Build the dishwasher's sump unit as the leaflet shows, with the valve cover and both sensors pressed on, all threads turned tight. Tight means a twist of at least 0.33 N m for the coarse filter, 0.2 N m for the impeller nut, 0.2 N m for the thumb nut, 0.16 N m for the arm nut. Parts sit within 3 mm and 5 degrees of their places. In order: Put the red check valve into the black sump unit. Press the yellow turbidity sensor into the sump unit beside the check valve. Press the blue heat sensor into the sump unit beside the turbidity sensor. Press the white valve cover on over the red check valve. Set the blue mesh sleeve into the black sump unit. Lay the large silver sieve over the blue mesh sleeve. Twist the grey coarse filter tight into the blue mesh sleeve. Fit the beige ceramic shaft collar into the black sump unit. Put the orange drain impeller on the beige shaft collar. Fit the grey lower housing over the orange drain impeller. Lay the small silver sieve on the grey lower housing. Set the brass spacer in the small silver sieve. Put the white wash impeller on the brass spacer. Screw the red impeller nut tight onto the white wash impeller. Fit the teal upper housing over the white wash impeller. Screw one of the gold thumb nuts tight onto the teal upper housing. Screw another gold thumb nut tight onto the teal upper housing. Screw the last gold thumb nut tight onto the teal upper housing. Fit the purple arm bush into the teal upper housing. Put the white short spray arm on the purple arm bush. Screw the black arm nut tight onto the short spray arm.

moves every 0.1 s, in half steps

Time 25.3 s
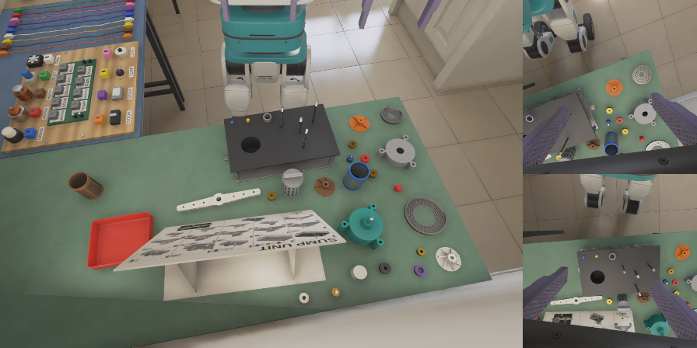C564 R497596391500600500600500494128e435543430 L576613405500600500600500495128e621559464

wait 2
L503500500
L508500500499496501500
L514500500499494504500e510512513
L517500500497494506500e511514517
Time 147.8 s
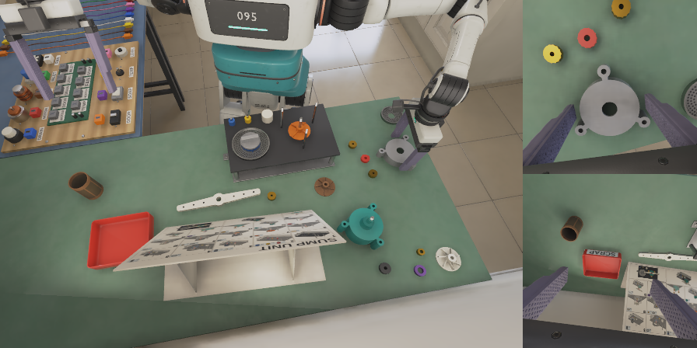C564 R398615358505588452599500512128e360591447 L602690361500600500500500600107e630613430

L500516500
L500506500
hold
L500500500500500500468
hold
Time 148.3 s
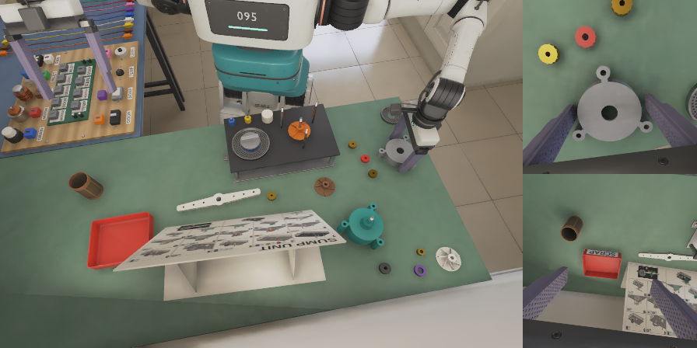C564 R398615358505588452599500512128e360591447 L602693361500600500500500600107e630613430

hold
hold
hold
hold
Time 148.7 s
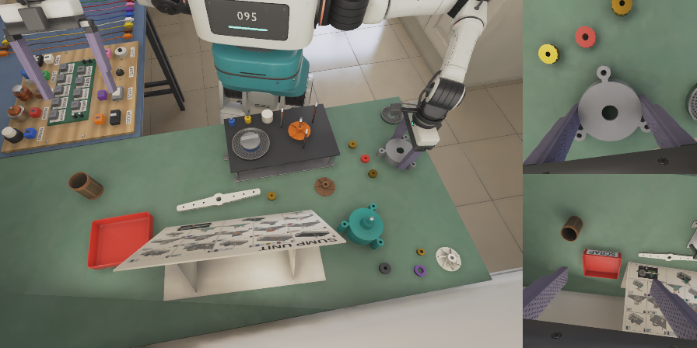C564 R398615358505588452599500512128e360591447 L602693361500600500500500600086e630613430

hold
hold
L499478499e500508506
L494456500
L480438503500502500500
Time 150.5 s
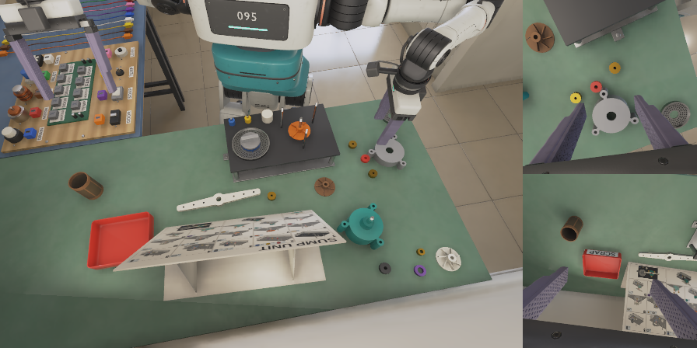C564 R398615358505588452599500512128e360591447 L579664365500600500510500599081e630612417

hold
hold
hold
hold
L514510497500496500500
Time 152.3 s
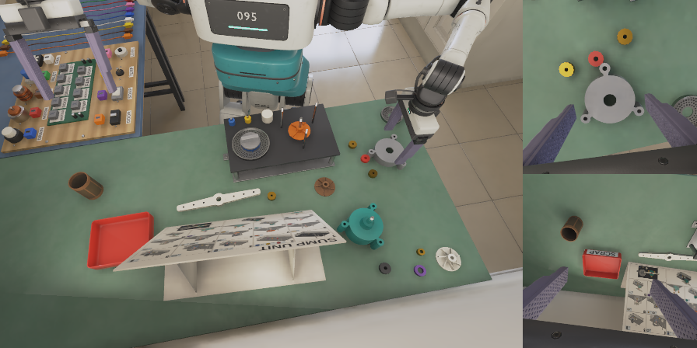C564 R398615358505588452599500512128e360591447 L594680362500600500494500600107e631612427

L500532500
L500542500499498501500
L500544500e501502499
L500540500500500500500e501504496
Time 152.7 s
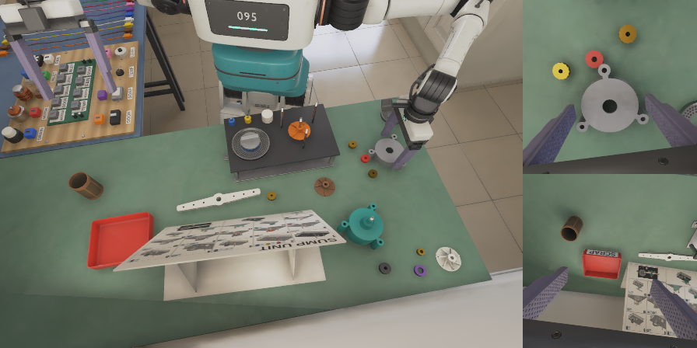C564 R398615358505588452599500512128e360591447 L594688362500600500493500600107e631612427

L500530500e501502493
L500516500e501500496
Le501500499
hold
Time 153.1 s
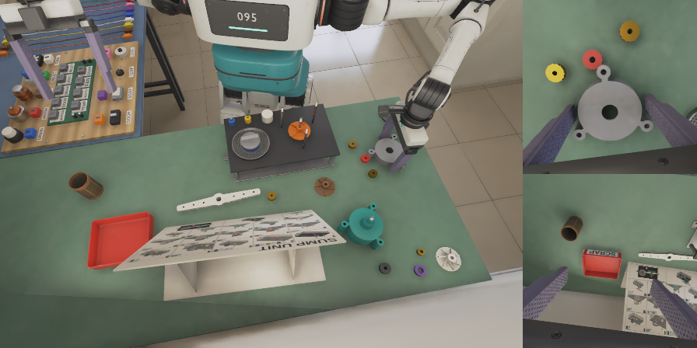C564 R398615358505588452599500512128e360591447 L594692362500600500493500600107e631612426

L500500500500500500468
hold
hold
hold
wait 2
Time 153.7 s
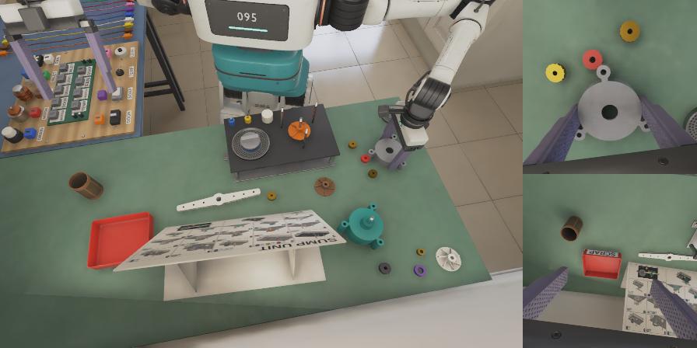C564 R398615358505588452599500512128e360591447 L594692362500600500493500600087e631612426

hold
hold
L500478500
L500454500
L500432500
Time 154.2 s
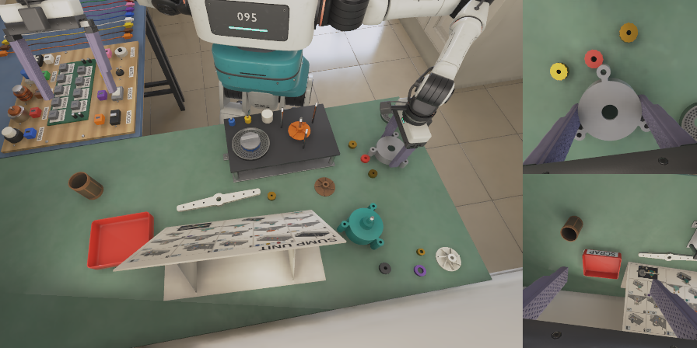C564 R398615358505588452599500512128e360591447 L594688362500600500493500600086e631612427

L497416500
L487408501500502500500
L473408504500504500500e497508475
L453416507500508500500
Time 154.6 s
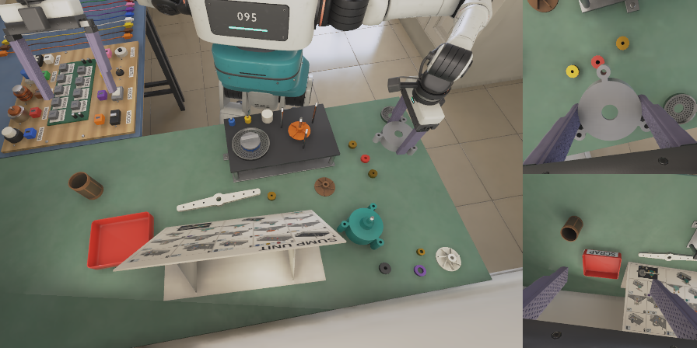C564 R398615358505588452599500512128e360591447 L591668362500600499495501600086e631613426

L435428508503512500500
L421444511503514500500
L411456512500516500500
L407462513500516500500
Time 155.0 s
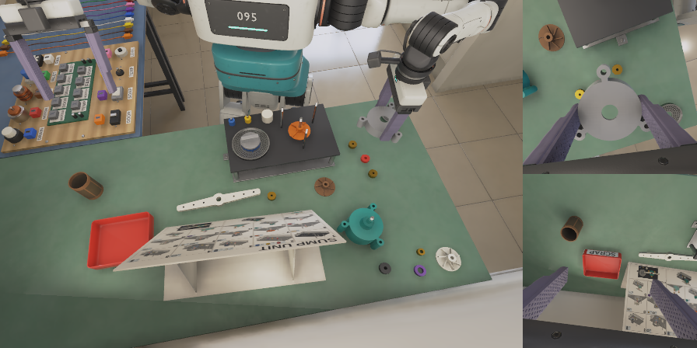C564 R398615358505588452599500511128e360591447 L575655365501600499505500600086e630611410

L405464512501516501500
L405464512501516501500
L405464512500516503500e457464405
L405466512500516503500e447456409
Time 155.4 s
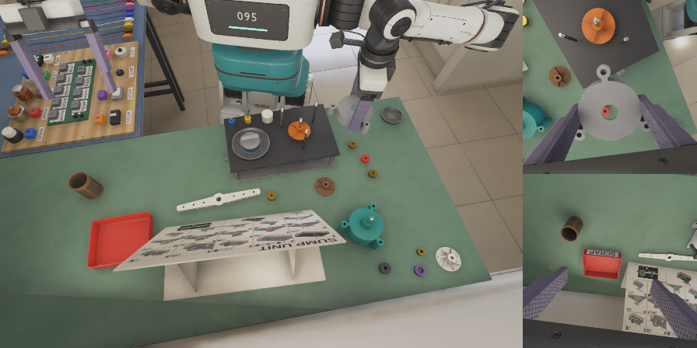C564 R398615358505588452599500511128e360591447 L554647367501600499517501598086e622605388

L405466512501516501500e436454409
L404470513501516501500e426456413
L405476512501516501500e420460422
L416500512500514503500e428476439
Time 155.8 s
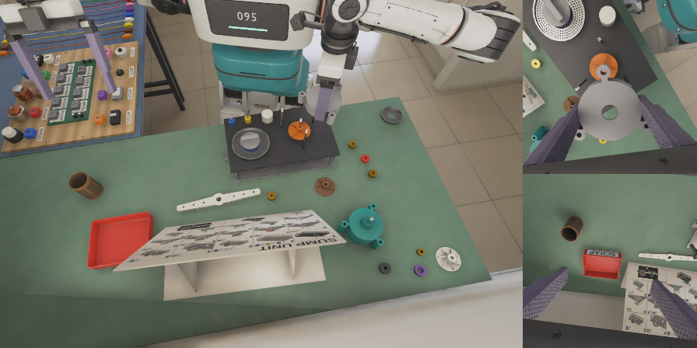C564 R398615358505588452599500511128e360591447 L534640370501600500529500596086e605594369

L433526509500512503500e442492456
L462540504e470506476
L486538500
L499522501
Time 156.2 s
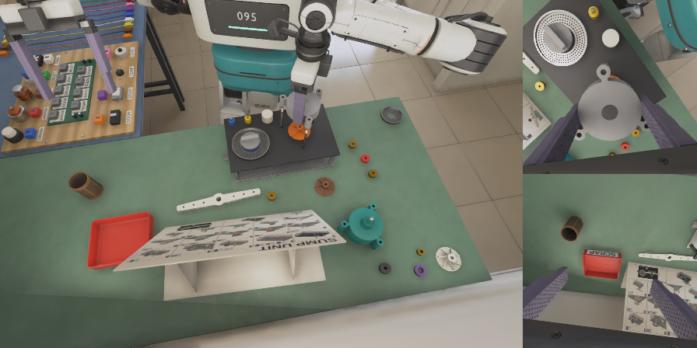C564 R398615358505588452599500511128e360591447 L524647372500600500534500594086e597595362

L500506500
hold
hold
hold
L500504500500502500500
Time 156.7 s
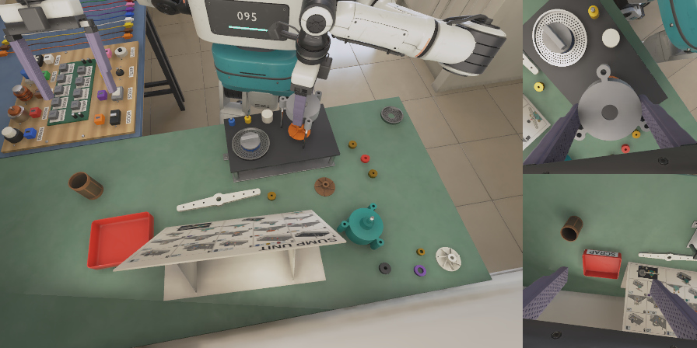C564 R398615358505588452599500512128e360591447 L524648371500600500534500594086e597595363

L500506500
L501508501
L501510501
L500512500
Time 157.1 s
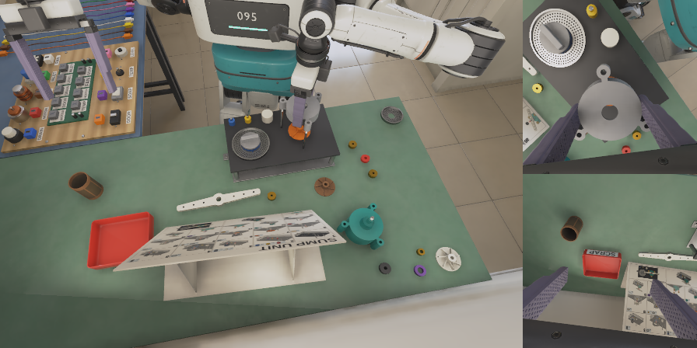C564 R398615358505588452599500512128e360591447 L524650372500600500535500594086e598596362

L500512500
L500510500
L500510500
L500510500
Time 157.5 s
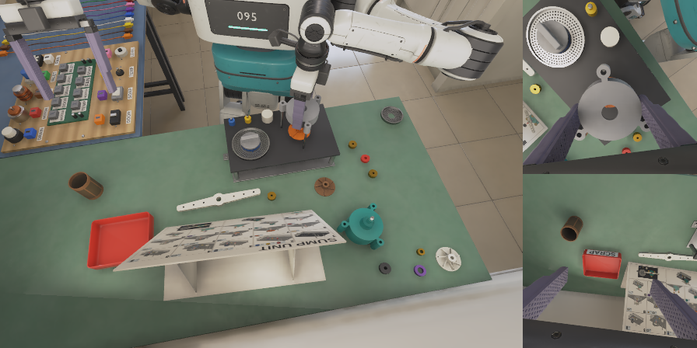C564 R398615358505588452599500512128e360591447 L524653372500600500535500594086e598598362

L500510500
L499508499
L500504497
L501502499
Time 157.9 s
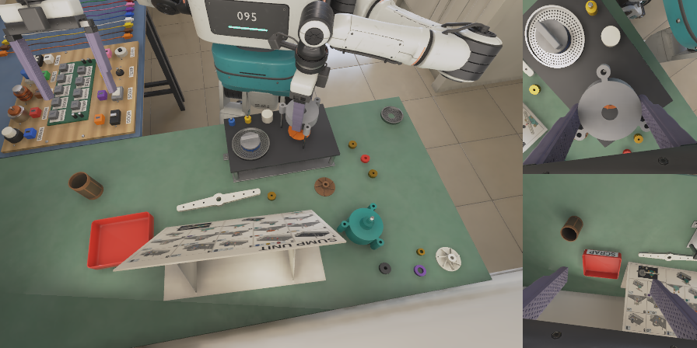C564 R398615358505588452599500512128e360591447 L524654371500600500535500594086e598598362

hold
L501502501
L500502503
hold
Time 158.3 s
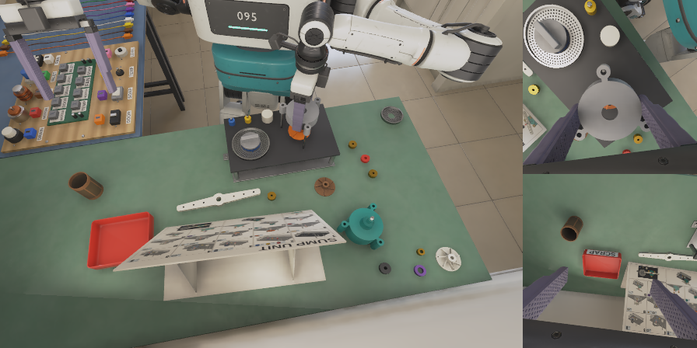C564 R398615358505588452599500512128e360591447 L524655372500600500535500594086e598599362

L499500501
L497500500
hold
L499502499
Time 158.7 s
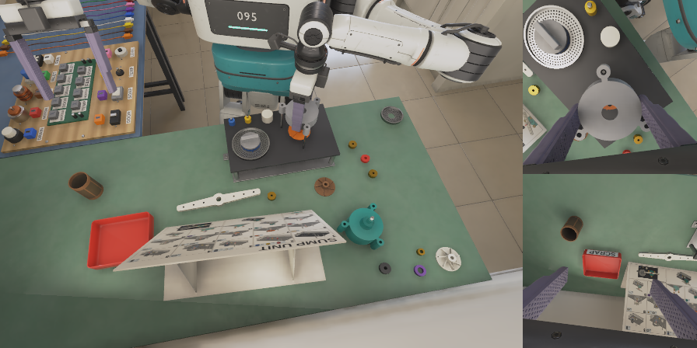C564 R398615358505588452599500512128e360591447 L524655372500600500535500594086e598599362

L501504499
hold
hold
L500502500
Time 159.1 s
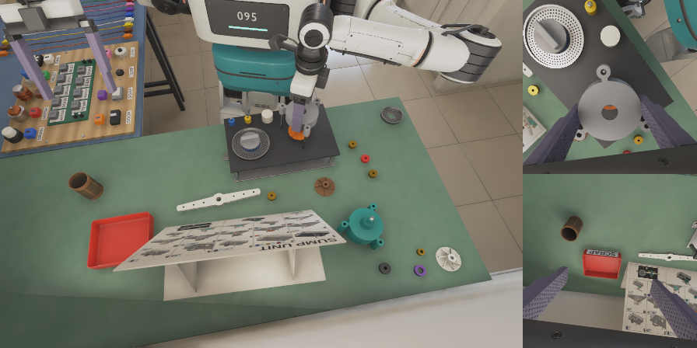C564 R398615358505588452599500512128e360591447 L524655372500600500535500594086e598599362

L500510500
L500522500
L500532500
L500538500
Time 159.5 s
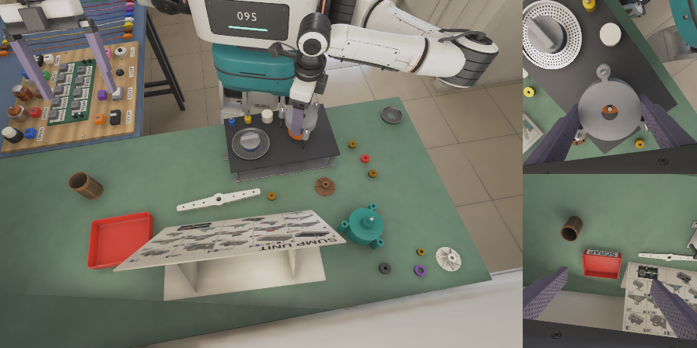C564 R398615358505588452599500512128e360591447 L524661372500600500535500594086e598601362

L500544500
L500546500
L500542500
L500534500
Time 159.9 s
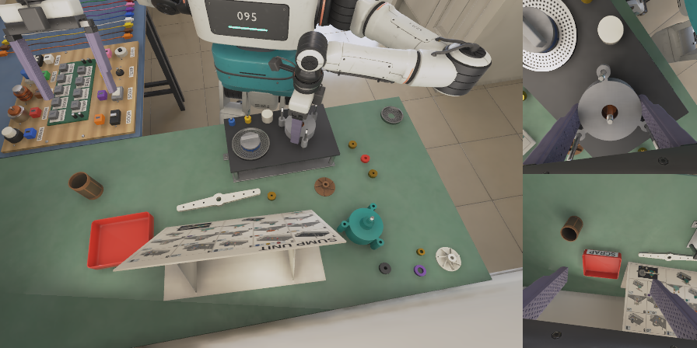C564 R398615358505588452599500512128e360591447 L524670372500600500535500594086e599607361

L500526500
L500520500
Le501496501
hold
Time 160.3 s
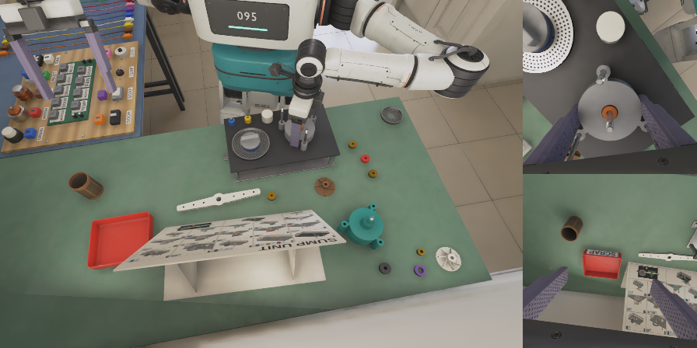C564 R398615358505588452599500512128e360591447 L524674372500600500535500594086e599608361

hold
hold
L500502500500500500512
hold
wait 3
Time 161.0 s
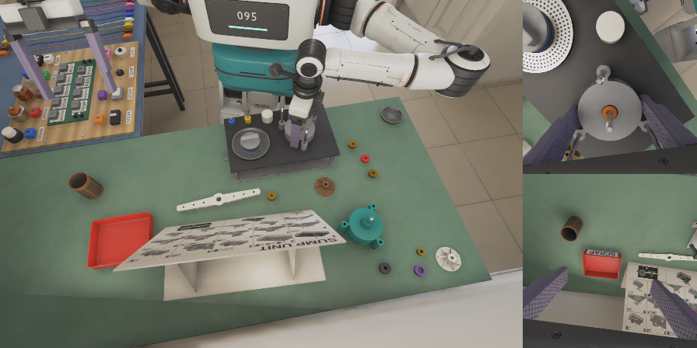C564 R398615358505588452599500512128e360591447 L524674372500600500535500594099e599608361

hold
hold
hold
L500478500
L500454500
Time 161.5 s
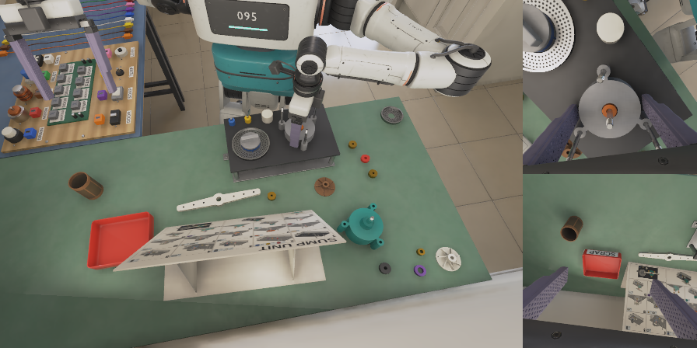C564 R398615358505588452599500512128e360591447 L524671372500600500535500594098e599607362

L500432500
L500418500
L507408499
L521410499500500500497
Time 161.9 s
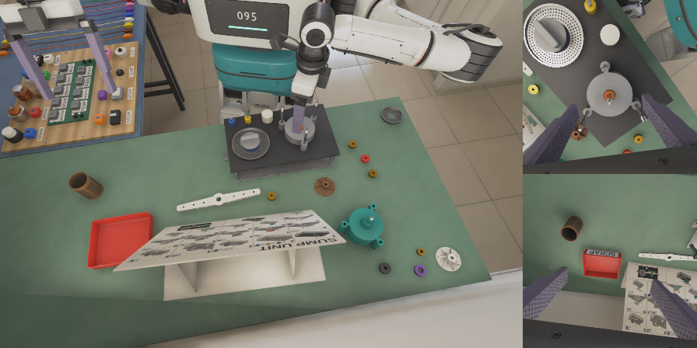C564 R398615358505588452599500511128e360591447 L525652371499600500535501594098e599599363

L550434496
L578466494501500501500
L593498489
L598520491503500500500
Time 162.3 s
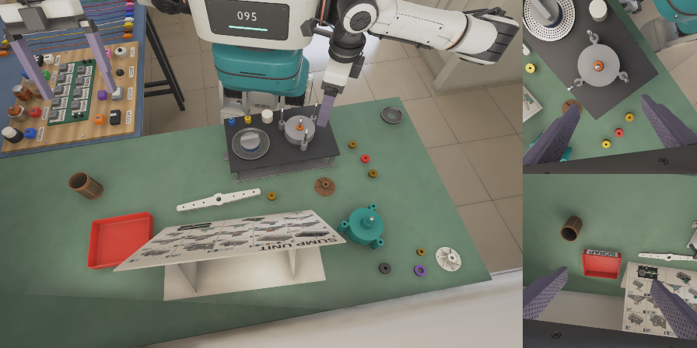C564 R398615358505588452599500512128e360591447 L542647370498600500535501594095e613601375

L598528491
L596530492500500500496
L596530492499500501500
L595532496501500501500
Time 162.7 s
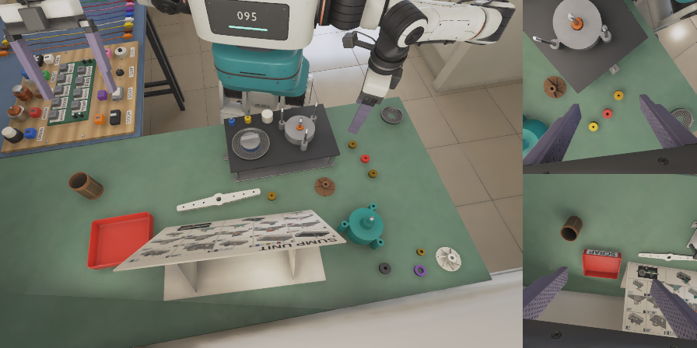C564 R398615358506588452599500512128e360591447 L563653368496600501535500594091e627609400

L592534508
Re500500500 L588538520500500500500e516522616
L579542537499500501500e505526624
L572546550500500503500
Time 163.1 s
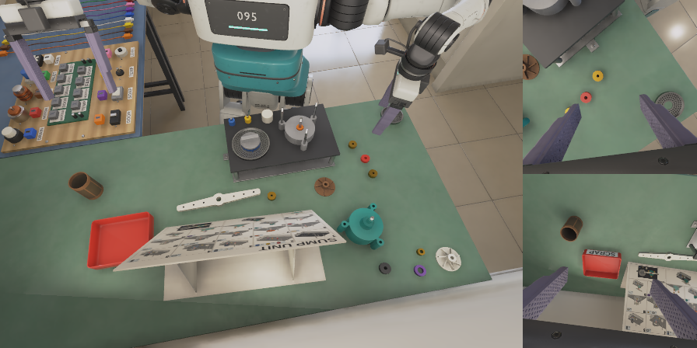C564 R398615358505588452599500512128e360591447 L582662374494600502535501594091e631613427

L565546560
L559546566
L557548567501500501500e460516616
L557548567e451518604
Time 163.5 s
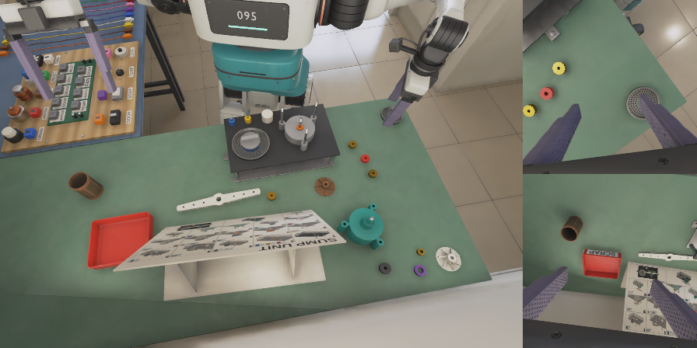C564 R398615358505588452599500512128e360591447 L595673388492600502535501594091e624617454

L552544561e451512587
L545540554e454506570
L536532540503500500500e467504549
L527524527
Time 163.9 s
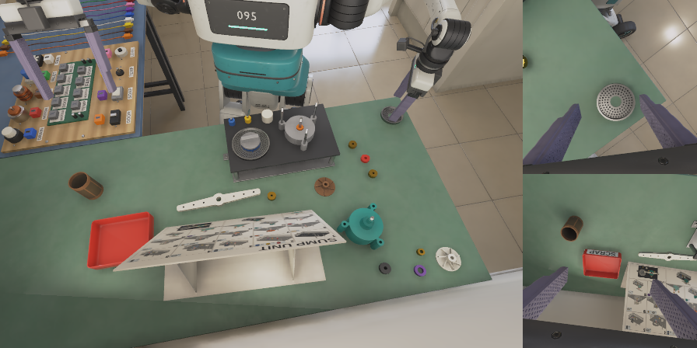C564 R398615358505588452599500512128e360591447 L604681399491600503535500594091e615619471

L514514514500500500500
hold
hold
hold
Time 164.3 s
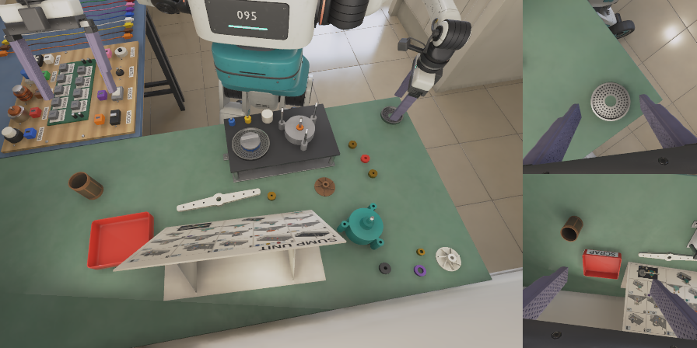C564 R398615358505588452599500511128e360591447 L605682400492600503535500594091e613619473

hold
L500514500
L500528500
L500536500
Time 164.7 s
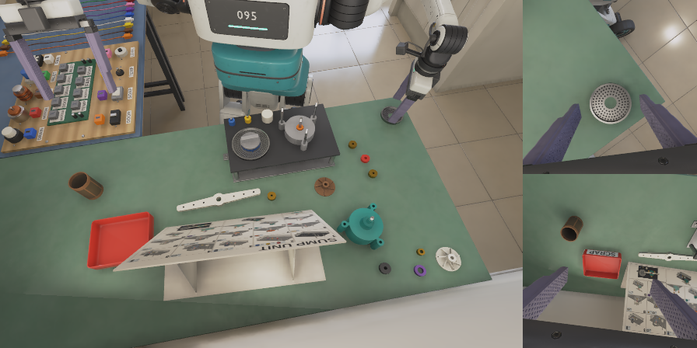C564 R398615358505588452599500512128e360591447 L605686400492600503535500594091e613619473

L500536500
L500532500
L500526500
L500514500
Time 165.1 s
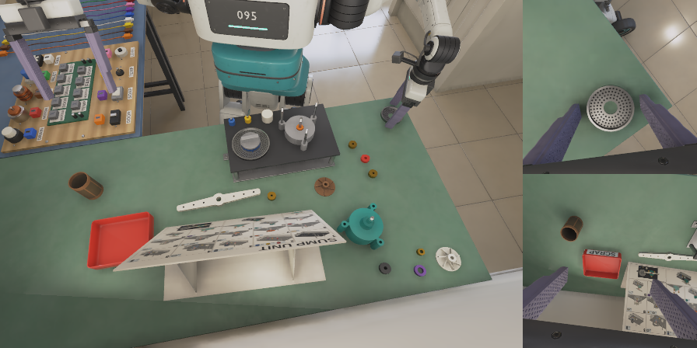C564 R398615358505588452599500512128e360591447 L605693400492600503535500594091e613619473

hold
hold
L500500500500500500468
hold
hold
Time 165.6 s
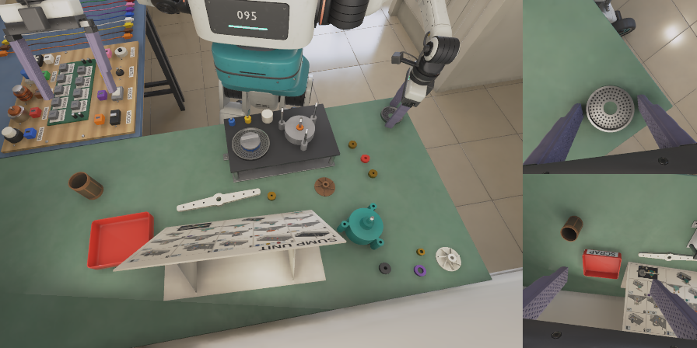C564 R398615358505588452599500512128e360591447 L605693400492600503535500594075e613619473

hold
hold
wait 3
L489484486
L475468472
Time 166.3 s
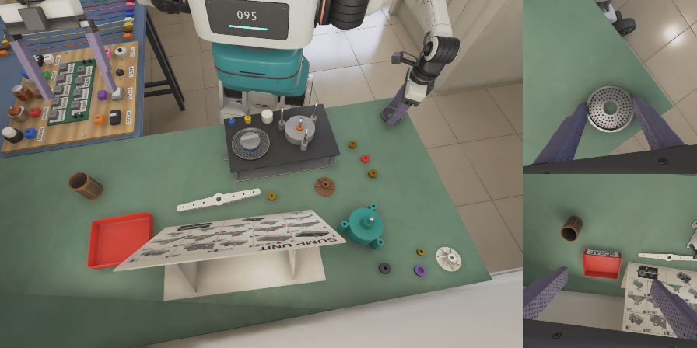C564 R398615358505588452599500512128e360591447 L604692399492600503535500594070e614619471

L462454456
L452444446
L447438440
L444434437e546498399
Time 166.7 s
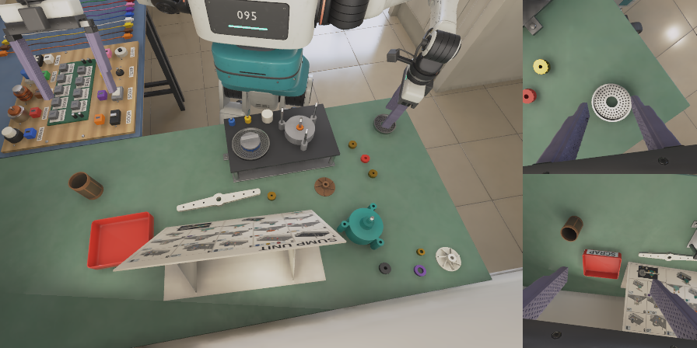C564 R398615358505588452599500511128e360591447 L595680388492600503535500594059e623617457

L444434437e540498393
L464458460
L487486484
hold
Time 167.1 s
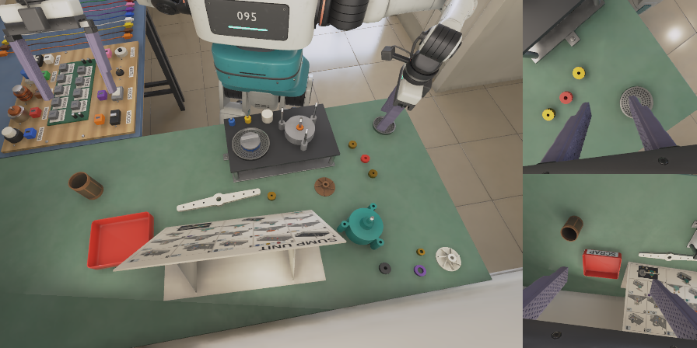C564 R398615358505588452599500512128e360591447 L587670379492600503535500594059e629617441

hold
L500500500500500500540
L500500500500500500540
L500500500500500500540
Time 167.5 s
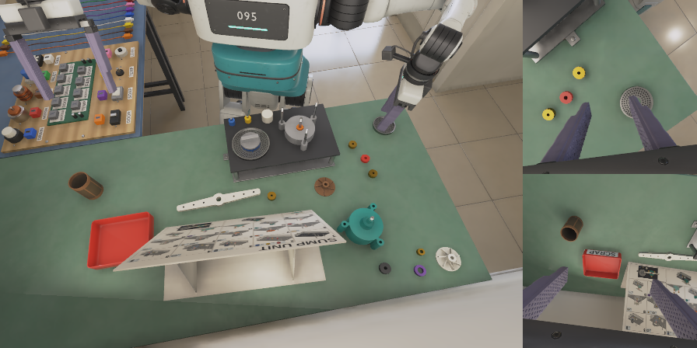C564 R398615358505588452599500512128e360591447 L587671379492600503535500594065e629617441

L500500500500500500540
L500500500500500500534
hold
hold
hold
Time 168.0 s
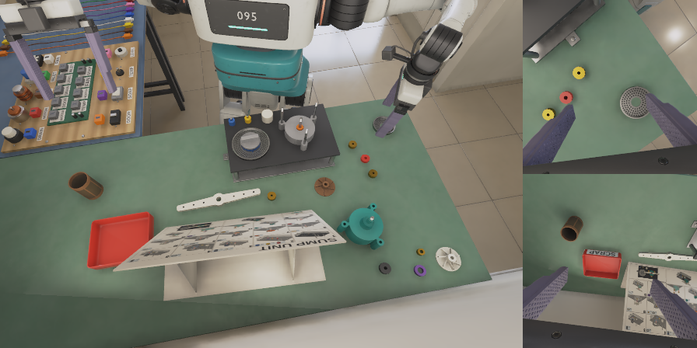C564 R398615358505588452599500512128e360591447 L587670379492600503535500594110e629617441

L513514513500500500494
L524528527500500500485
L534540540
L539544543500500500480
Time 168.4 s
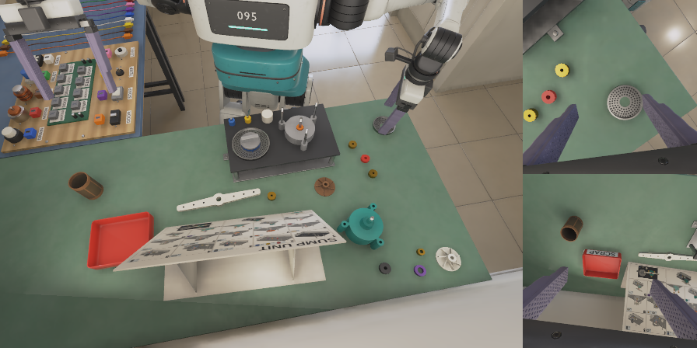C564 R398615358505588452599500512128e360591447 L592677385492600503535500594091e626617451

L534538537e473510561
L525528526e480506542
L514514514e489504520
L506504506e496502507
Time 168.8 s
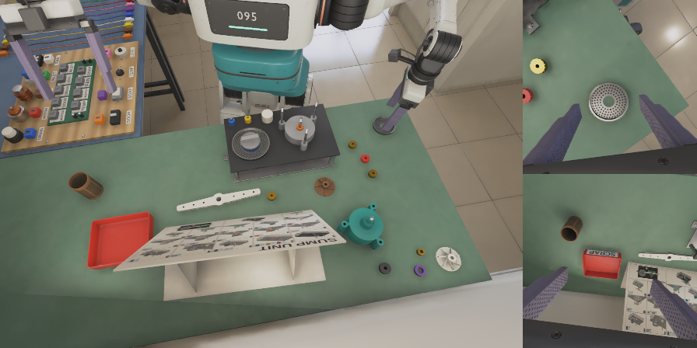C564 R398615358505588452599500512128e360591447 L597682390491600503535500594090e621618461

Le500500500
hold
hold
L497522497
